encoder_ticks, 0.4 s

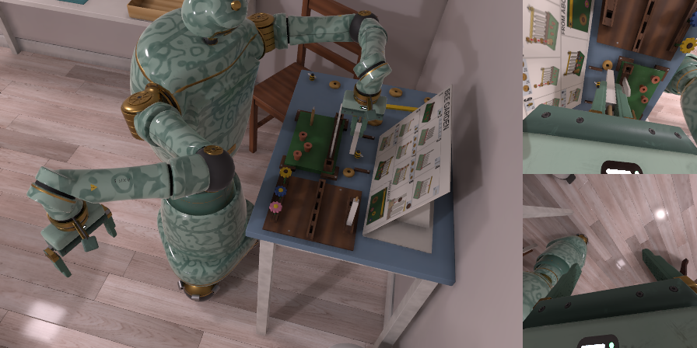R joints 114 10 70 113 27 126 9, 242 -566 227, 0 0 -100, 0 -100 0, 110. L joints 111 35 -84 100 141 -123 40, 505 151 188, 1 0 -100, -93 -36 -1, 13. Torso joints 246. Base. Camera 799 -743 1038, -37 54 -76, 80 59 3
3347,2164,2849,3329,2358,3481,2149,110,3313,2450,1087,3189,3657,650,2502,13,246,0,0,2048

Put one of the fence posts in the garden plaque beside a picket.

3354,2164,2845,3328,2353,3481,2148,110,3408,2658,1079,3354,3799,581,2518,0,243,0,0,2048
